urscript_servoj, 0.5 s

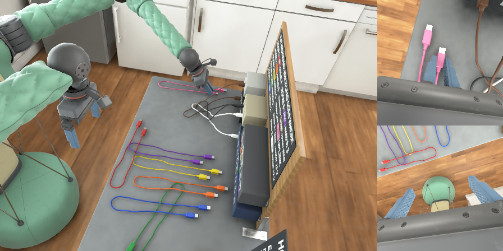R joints 119 48 -93 118 -65 97 -110, 619 -167 309, 0 0 -100, 0 -100 0, 110. L joints 106 61 -119 99 64 -49 57, 898 457 17, 59 5 -81, 9 -100 0, 15. Torso joints 452. Camera 968 -635 902, -10 68 -72, 97 23 8
servoj([2.0719, 0.8437, -1.6318, 2.0543, -1.1359, 1.6911, -1.9140]) # right
rq_move(0) # right
servoj([1.8565, 1.0561, -2.0848, 1.7340, 1.1248, -0.8604, 0.9882]) # left
rq_move(220) # left
set_torso([0.452])

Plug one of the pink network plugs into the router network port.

servoj([1.9000, 1.0605, -2.0881, 1.7420, 1.1623, -0.8863, 0.9637]) # left
rq_move(255) # left
